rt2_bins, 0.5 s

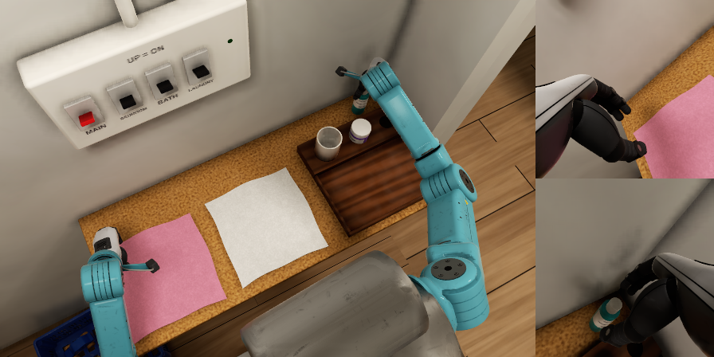R 609 -469 156, 19 11 -98, 49 -87 0, 64, tips 15 7 125, 21 87 126, 4 86 126. L 475 267 164, 0 0 -100, -100 0 0, 46, tips 15 -16 125, 21 -78 125, 4 -77 125. Base. Camera 86 98 1214, 35 -19 -92, -46 -89 0

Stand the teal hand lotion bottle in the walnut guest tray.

0 139 113 98 128 130 130 112 128 132 128 128 122 128 128 123 128 128 128 128 128 128 128 131 128 128 128 128 128 128 128 128 128 128 128 128
